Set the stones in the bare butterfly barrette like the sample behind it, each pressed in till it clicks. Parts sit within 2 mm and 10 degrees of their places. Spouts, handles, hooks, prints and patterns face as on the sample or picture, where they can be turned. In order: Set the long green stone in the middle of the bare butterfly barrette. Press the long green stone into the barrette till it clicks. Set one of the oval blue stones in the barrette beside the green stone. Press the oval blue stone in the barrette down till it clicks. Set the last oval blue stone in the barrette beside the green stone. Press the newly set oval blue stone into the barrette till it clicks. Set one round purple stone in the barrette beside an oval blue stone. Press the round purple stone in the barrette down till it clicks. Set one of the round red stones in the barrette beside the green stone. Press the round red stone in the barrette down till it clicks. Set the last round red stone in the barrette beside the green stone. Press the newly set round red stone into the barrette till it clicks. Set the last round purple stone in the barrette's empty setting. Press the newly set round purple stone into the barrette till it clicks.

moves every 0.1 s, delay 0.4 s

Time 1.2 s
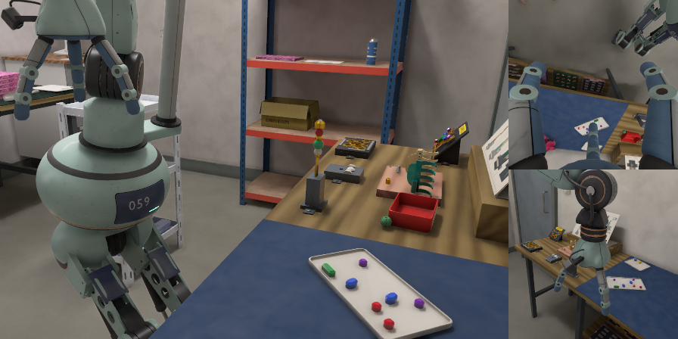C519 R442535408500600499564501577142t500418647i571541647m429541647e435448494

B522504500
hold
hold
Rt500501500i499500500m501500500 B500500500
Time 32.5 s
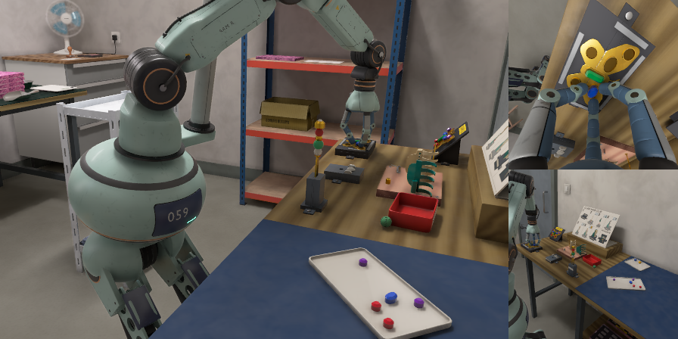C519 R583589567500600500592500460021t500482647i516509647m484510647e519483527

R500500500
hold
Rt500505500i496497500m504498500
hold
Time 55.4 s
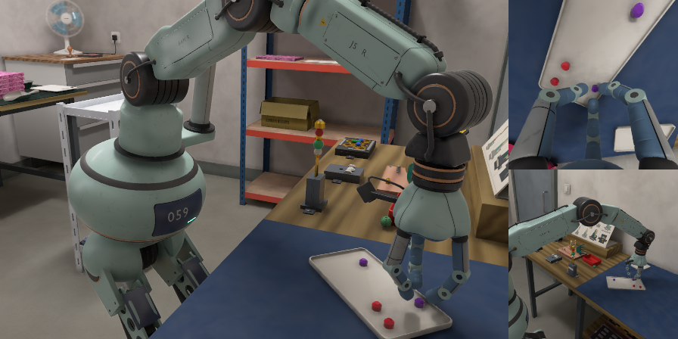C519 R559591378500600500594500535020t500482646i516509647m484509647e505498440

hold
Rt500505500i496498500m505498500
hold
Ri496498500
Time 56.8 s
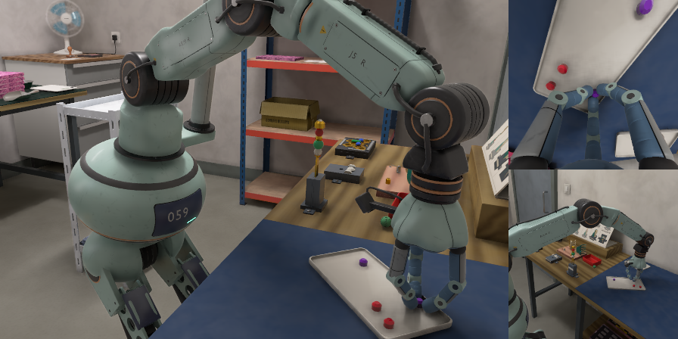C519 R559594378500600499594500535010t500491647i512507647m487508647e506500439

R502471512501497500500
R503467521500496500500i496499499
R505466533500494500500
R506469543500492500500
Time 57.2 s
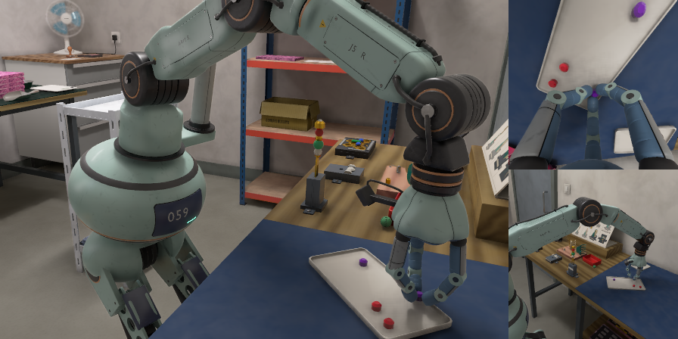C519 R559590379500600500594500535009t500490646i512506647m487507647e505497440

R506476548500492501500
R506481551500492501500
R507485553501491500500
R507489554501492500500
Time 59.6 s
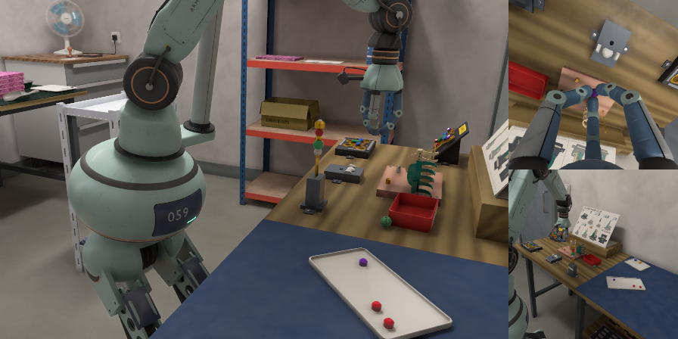C519 R576564505500600499550500587009t500490646i512506647m487507647e500461495

R507512553500492500500
R507517552501491499500
R506522545501491499500
R505525536501492500500
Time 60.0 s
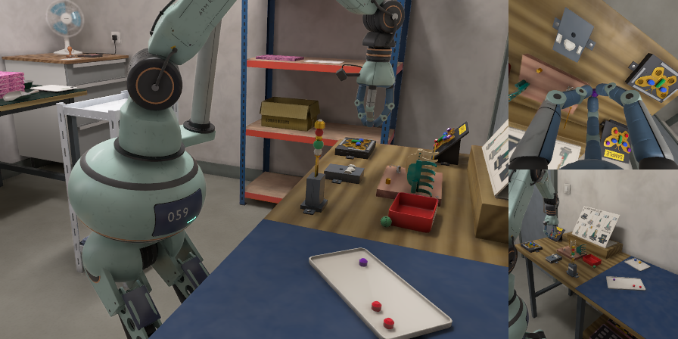C519 R579565529500600500539500592009t500490646i512506647m487507647e505464505

R504526526501493500500
R502524517501494500500
R501518509500496500500
R500513505500497499500
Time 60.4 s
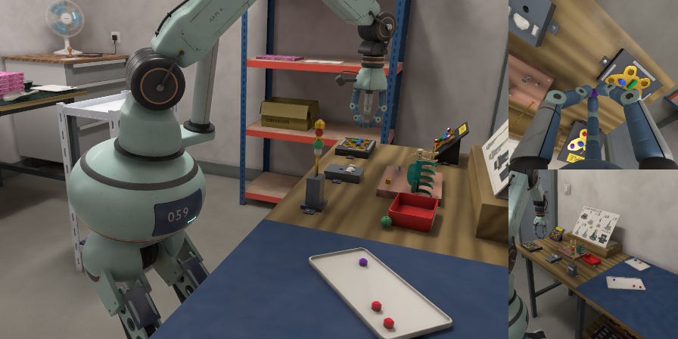C519 R582572551500600499527500596009t500490646i512506647m487507647e512472516

R500506502
hold
hold
R500507500
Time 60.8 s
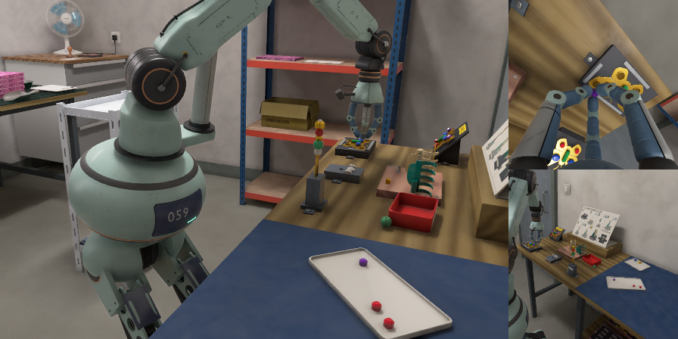C519 R583582559499600500518500598009t500490646i512506647m487507647e517478522

R500514499500500501500
R500514499
R500509500
R500504500
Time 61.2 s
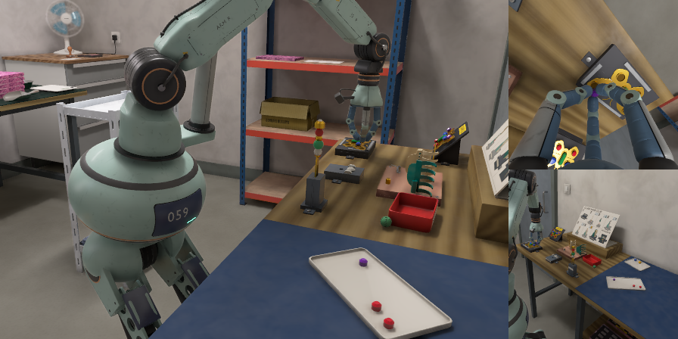C519 R583584560500600500517500599009t500490646i512506647m487507647e517479523

hold
R500501500
hold
Ri497499499m503499499
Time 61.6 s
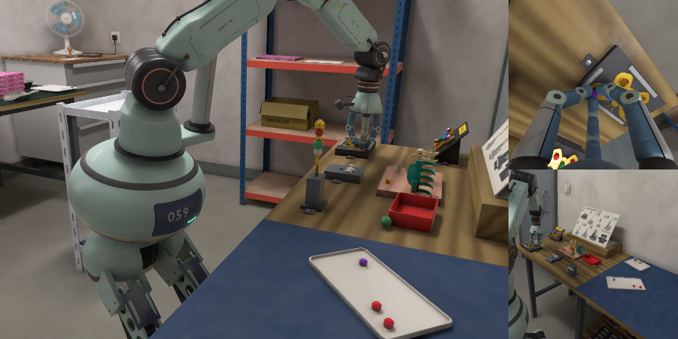C519 R583589560499600500517500599009t500490646i512506647m487507647e519481523

Ri499500500m501500500
Rt500499500i501501500m499501500
Rt500496500i503502500m497502500
Rt500495500i504503500m496503500
Ri504502500
Rt500497500i502501500m498501500
Rt500498500
hold
R500499500m498500500
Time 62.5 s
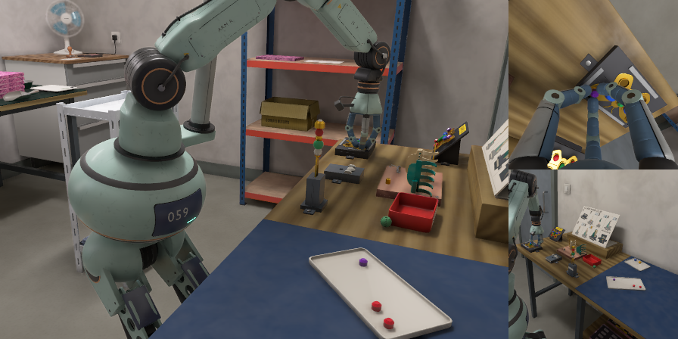C519 R583589560499600500517500599014t500487646i514508647m485508647e519481523

R500498500
R500495501m499500500
R500492502m501500500
R500494502i499500500m502500500
Rt500499500i499500499
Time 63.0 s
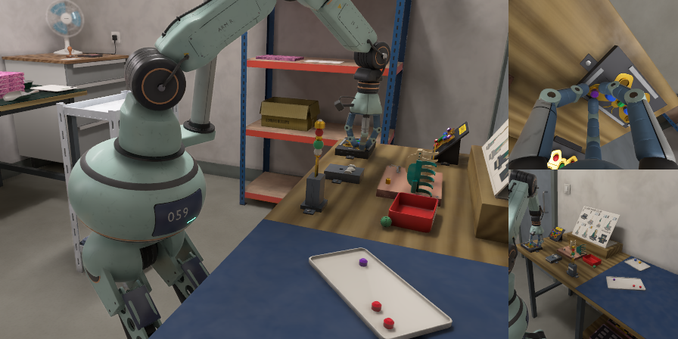C519 R583589560500600500517500599019t500484646i516509647m484509647e519481523

hold
R500500500
Rt500504501i496498500m505497500
Rt500504500
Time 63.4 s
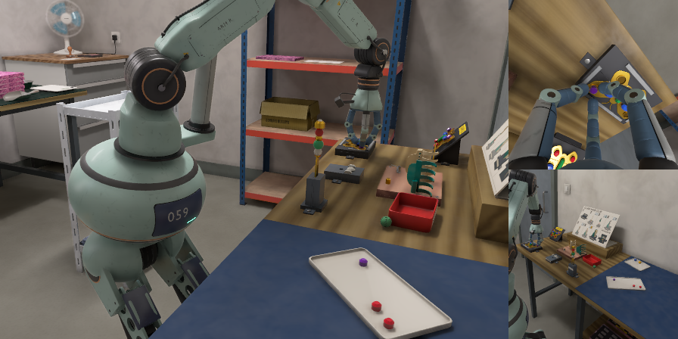C519 R583586560500600500517500599019t500484646i516509647m484509647e518480523

Rt500505500i496498500m505497499
Rt500506500i495497500m505497500
Rm505497500
Rt500505500i496497500
Rt500505500i495497500m505497500
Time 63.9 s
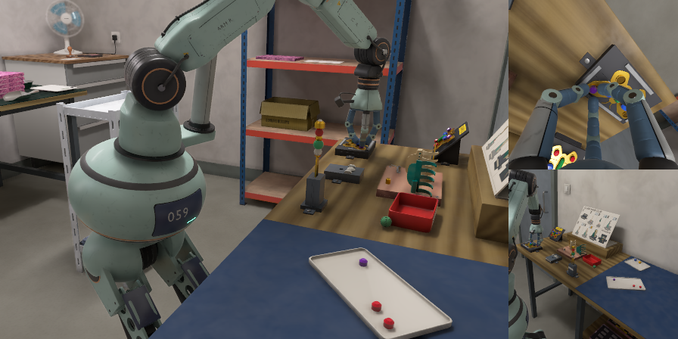C519 R583586560500600500517500599013t500486647i513508647m487507647e518480523

Rt500505500i495497500
Rt500504498i495497497m506497497
R501503500t500506497i493496496m508495496
R501507500i494497496m507496496
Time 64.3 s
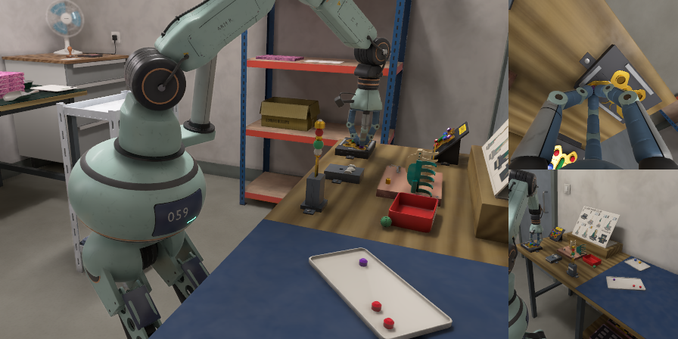C519 R583586560500600500517500599002t500491647i508505647m492505647e518480523

R500510500i493496497m508495496
R500513499t500508496i490495495m510494494
R500517499i490494495
R500520500
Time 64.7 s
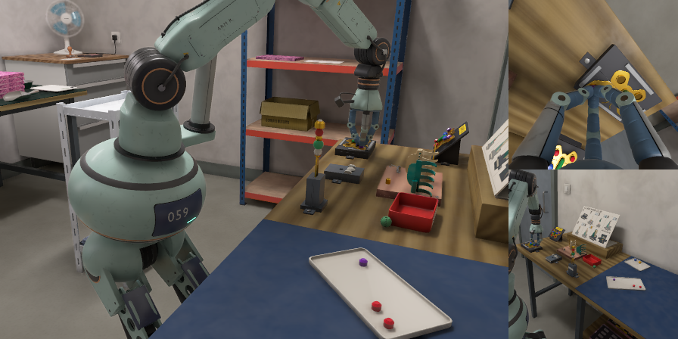C519 R583587560500600500517500599000t500493647i507504647m494504648e518481523

R499520500
hold
hold
R500508500t500504499i495497498m505496498
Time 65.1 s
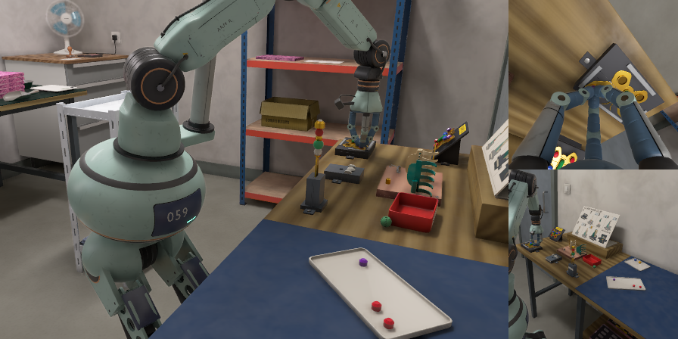C519 R584588560500600500517500599000t500494647i507504647m494504647e519481524

R500497500t500501500i499500500m501500500
R500492499t500498500i502501500m498501500
R499488499t500496499i504502499m496502499
R499482497t500490499i508504499m491504499
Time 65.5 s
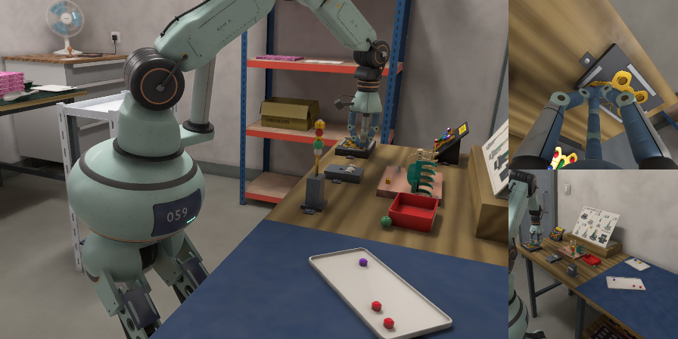C519 R584588560500600501517499599000t500494646i507504647m494505647e519481524

R499478493t500491500
R497473484500501500500m494502500
R495470474
R493472462500501500500
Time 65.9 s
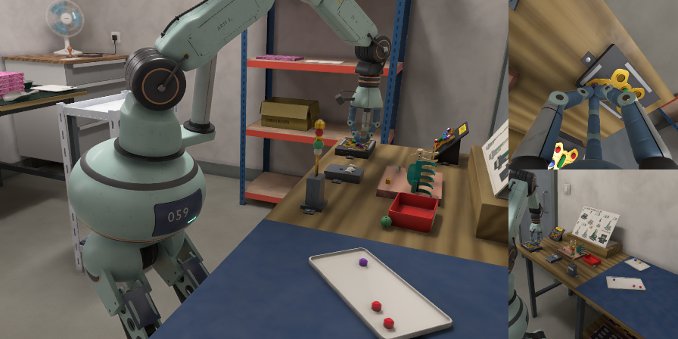C519 R583584560500600500517500599003t500491646i509505647m492506647e518480523

R491477453500501500500
R490483448500502500500
R490487447
R490491447
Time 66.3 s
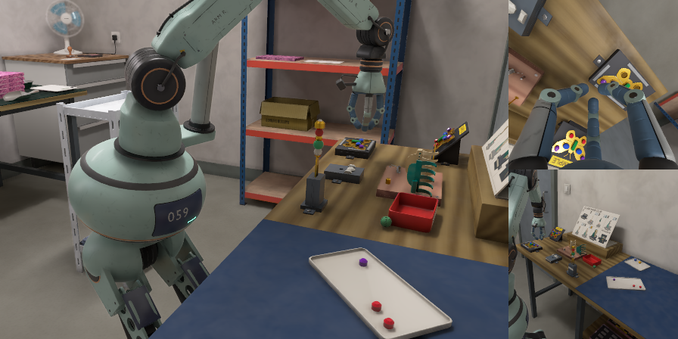C519 R582572551500600500518500598018t500483647i515509647m485509647e513473518

R490494446500501501500
R490497446500502501500
R490499446499502500500
R490499446
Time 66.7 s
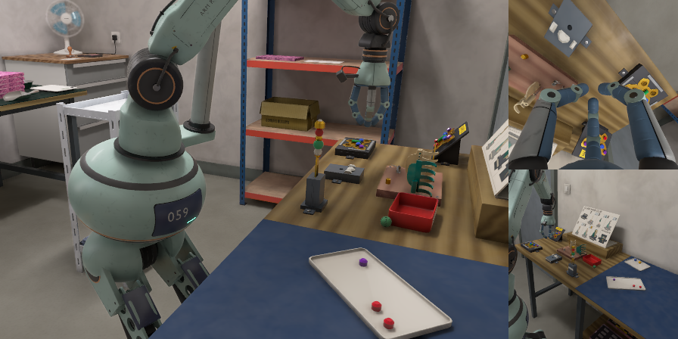C519 R578565529500600501519499598018t500483647i515509647m485508647e505464506

R489499445499501500500
R489500445
R490500446500502500500
R490501446
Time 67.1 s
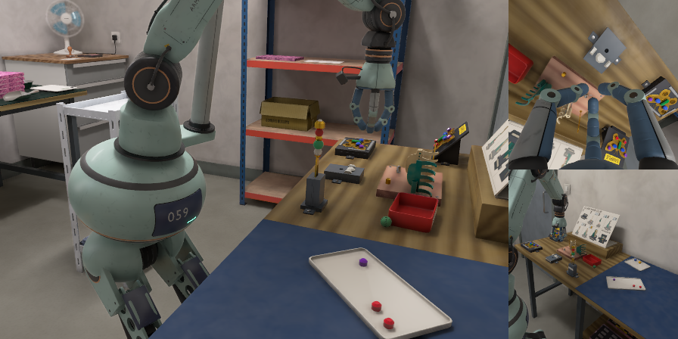C519 R573564505500600501522499598018t500483647i515509647m485508647e498459496

R490500446499501500500
R490500446499502500500
R490500446
R490500445499501501500
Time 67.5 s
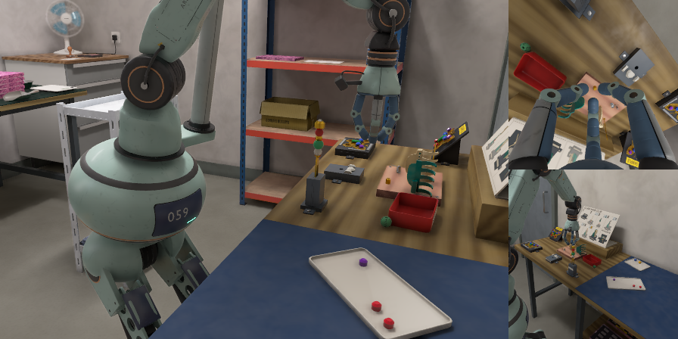C519 R569564482500600501524499597018t500483647i515509647m485508647e494458488

R490500445499501500500
R490500446499502500500
R489500446
R489501445
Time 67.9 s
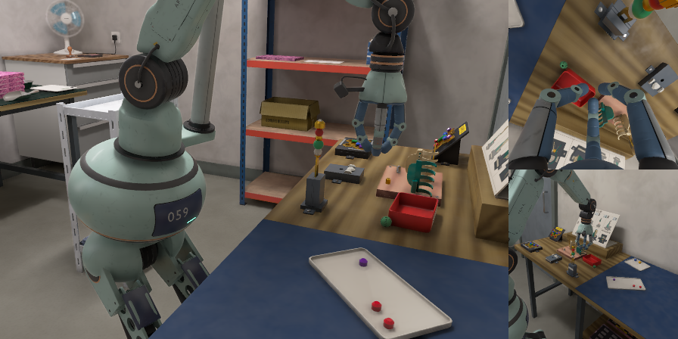C519 R564564458500600501525499597018t500483647i515509647m485508647e492458481

R490501445500501500500
R490501446500502500500
R490502445499502500500
R490504446
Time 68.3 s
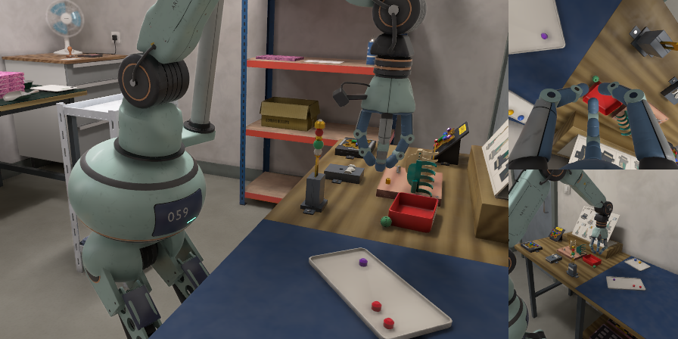C519 R559564434500600501527499596018t500483647i515509647m485508647e492461473

R490507446499501500500
R490510447
R490513447499502500500
R491518449
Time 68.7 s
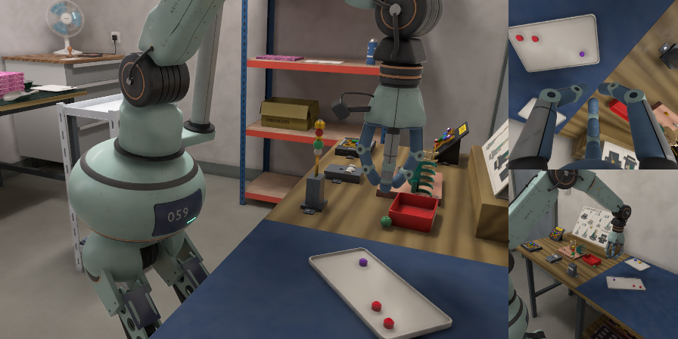C519 R555564410500600501529499596018t500483647i515509647m485508647e494466463

R491524452
R492529459499501500500
R494531467499502499500
R496529476
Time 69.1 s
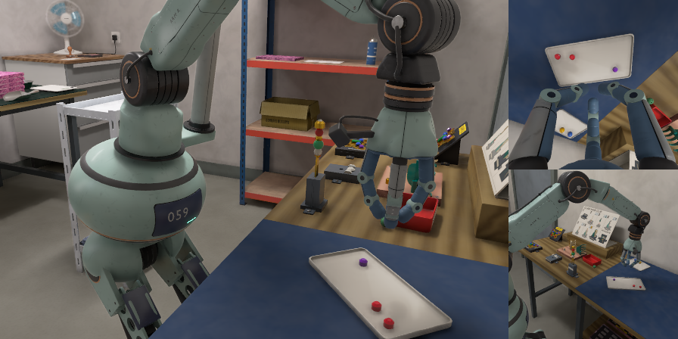C519 R551569387500600501531499595018t500483647i515509647m485508647e496477450

R497525485499501500500
R498519492
R499513495
R500506498
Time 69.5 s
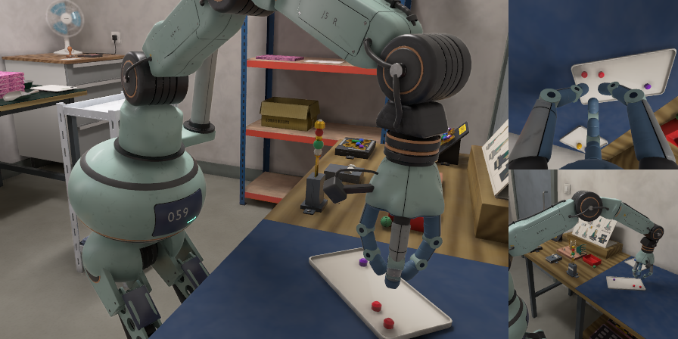C519 R547581370500600501533499594018t500483647i515509647m485508647e498491438

hold
hold
R500500500
R500501500
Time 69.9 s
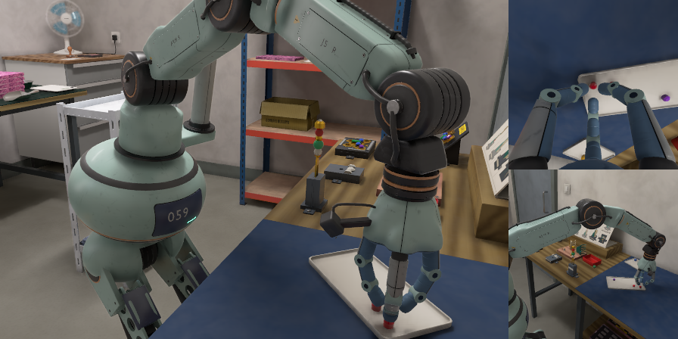C519 R547589367500600500534500594018t500483647i515509647m485508647e499498434

R500507500
R500513500500501500500
R500513500
R500510500
hold
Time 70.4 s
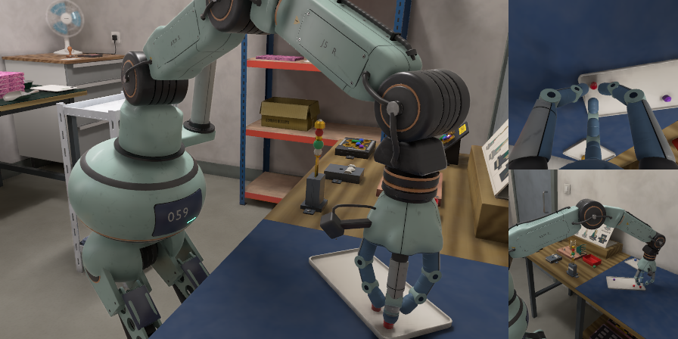C519 R547589367500600500534500594018t500483647i515509647m485508647e499498434

hold
R500501500t500505500i495497500m505498500
hold
Rt500505500m505497500
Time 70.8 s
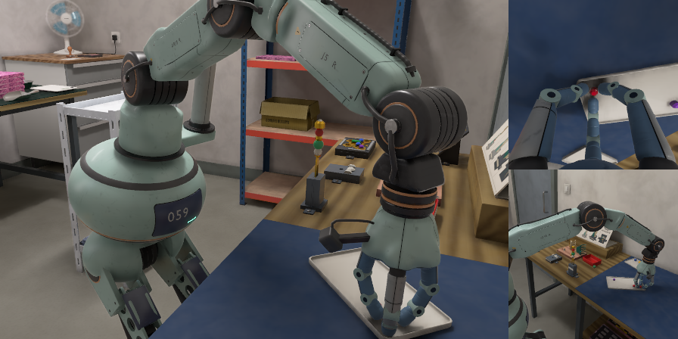C519 R547594367500600500534500594018t500483647i515509647m485508647e500501433

Rt500505500i495497500m506497500
Rt500501500i498499499m502499499
R499502500t500501499i497498498m503498498
R499502500
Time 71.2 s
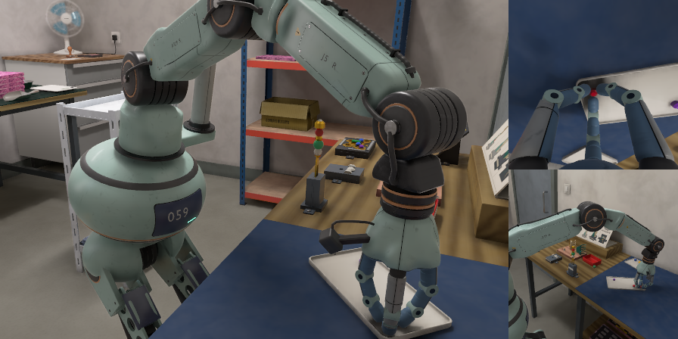C519 R547594367500600500534500594012t500487647i512507647m487507647e500501433

R499498500
R499492501i498499499
R500483503
R501477505
